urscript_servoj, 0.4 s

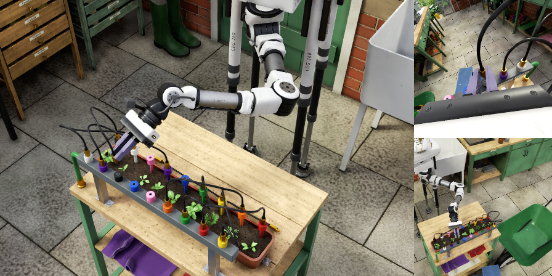R joints -36 89 73 90 122 54 -33, 959 -160 1111, 78 -38 -50, -44 -90 -1, 13. Torso joints 639. Base. Camera 1743 504 2199, -63 -30 -72, -43 90 -1
servoj([-0.6214, 1.5452, 1.2790, 1.5683, 2.1257, 0.9366, -0.5800])
rq_move(226)
set_torso([0.639])
set_base([0.000, 0.000, 0.0000])

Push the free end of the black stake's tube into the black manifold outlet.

servoj([-0.6167, 1.5115, 1.2955, 1.5725, 2.1980, 0.9058, -0.6276])
rq_move(254)
set_base([0.000, 0.000, -0.0001])
